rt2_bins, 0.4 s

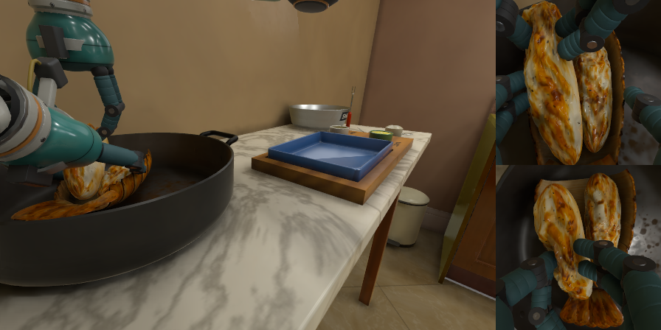R 563 -136 1006, 12 -2 -99, -54 -84 -5, 14, tips 0 -27 144, 12 3 146, -12 6 146. L 529 -128 963, 70 -47 -54, -60 -80 -9, 86, tips 0 52 146, 12 -52 146, -12 -51 147. Base. Head -46 20. Camera 173 -67 1073, 65 -67 -34, -72 -70 0

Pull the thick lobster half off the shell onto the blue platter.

0 126 128 140 128 128 128 254 128 128 128 128 128 128 128 128 128 128 128 128 128 128 128 88 128 128 128 128 128 128 128 128 128 128 128 128 128 128
